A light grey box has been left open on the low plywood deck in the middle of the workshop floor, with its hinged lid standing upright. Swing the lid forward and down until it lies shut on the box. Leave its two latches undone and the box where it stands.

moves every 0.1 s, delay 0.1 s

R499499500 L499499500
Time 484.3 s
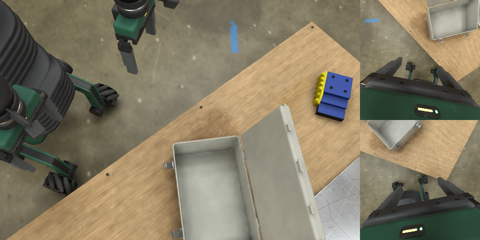C567 R425661311500600500468500405110e391523322 L474664372500600500468500405110e429537398

B501502496
B502509487
R500498501 L500498501 B505518474
B507527461
B510534450
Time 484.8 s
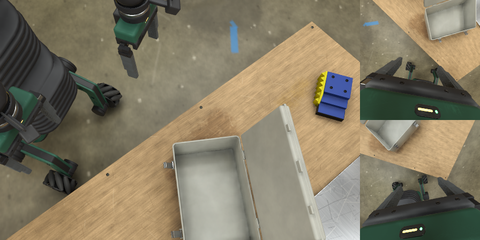C567 R423661311500600500460500408110e390523325 L477664367500600500461500408110e434537398

B512540441
B514544433
B515547428
B516548426
B516548426
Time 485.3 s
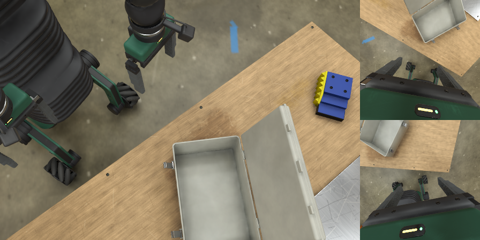C567 R418661312500600500441500419110e390523333 L484664356500600500441500419110e447537395

B515547428
B513544433
B512540440
B510534450
B508526461
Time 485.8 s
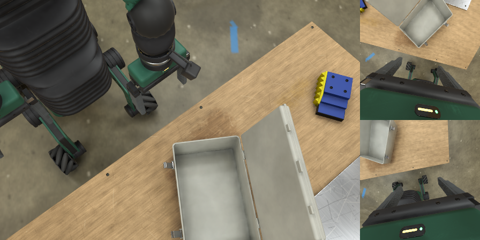C567 R413661315500600500421500438110e391523343 L488664339500600500421500438110e464537386

B505518473
B502509486
hold
L498498500
hold
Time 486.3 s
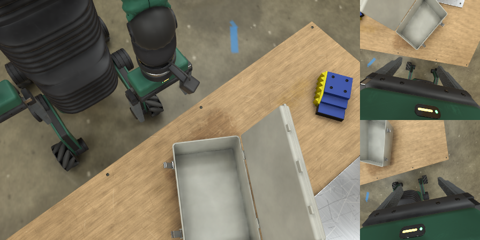C567 R412661316500600500418500442110e391523345 L488664336500600500418500442110e467537383

hold
hold
hold
hold
L502500502
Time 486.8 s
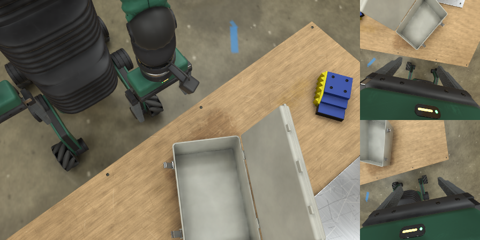C567 R412661316500600500418500442110e391523345 L488664336500600500418500442110e467537384

L513505507497500497500
L527511513494501495500
L538516518492502493500
L544519520490502491500
L546521520489502491500
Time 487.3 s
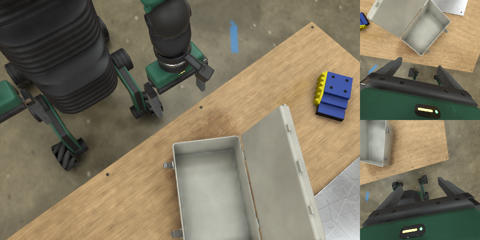C567 R412661316500600500418500442110e391523345 L500671342508599491417502444110e471538386

L547521519489501491500
L548523517490501490500
L547524515490502490500
L547525513489502490500
L547526511489502490500
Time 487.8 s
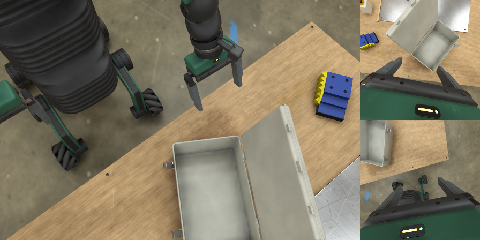C567 R412661316500600500418500442110e391523345 L525684351523593473416506446110e486546391

L546528508489502490500
L546529505489501490500
L545530504489501491500
L543529502489502491500
L539526501490502491500
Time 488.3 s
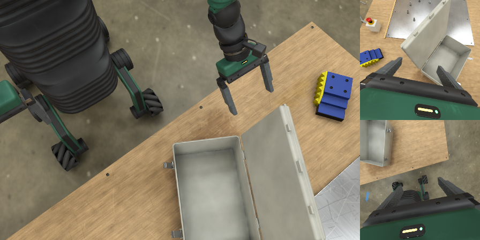C567 R412661316500600500418500442110e391523345 L552702354538580454416510447110e505573403

L531522500492501492500
L518512500495500495500
hold
hold
hold
